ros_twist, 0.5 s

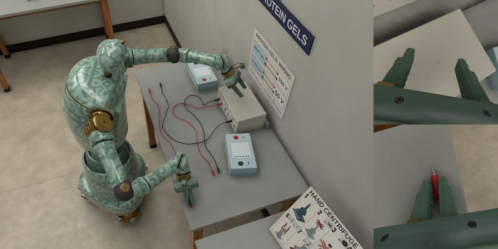R 529 -453 16, 22 -60 -77, -94 -35 0, 10. L 793 130 190, 61 -20 -77, -32 -95 0, 60. Base. Camera 561 -1222 1495, -3 65 -76, 100 4 -1

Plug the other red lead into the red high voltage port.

right_twist: {linear: {x: 0.003, y: 0.003, z: 0.159}, angular: {x: 0.01, y: 0.00, z: 0.34}}
right_gripper: {position: 0.000}
left_twist: {linear: {x: 0.000, y: 0.000, z: 0.000}, angular: {x: 0.00, y: 0.00, z: 0.00}}
left_gripper: {position: 0.060}
cmd_vel: {linear: {x: 0.000, y: 0.000}, angular: {z: 0.000}}
